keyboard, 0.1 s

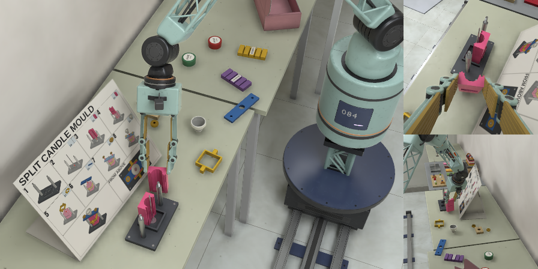R -130 1302 1003, -5 85 -53, -100 1 10, 54. Base. Camera 1419, 0 76 65, 100 0 0

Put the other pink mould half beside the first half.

> d2 r21 s2 e1 x9
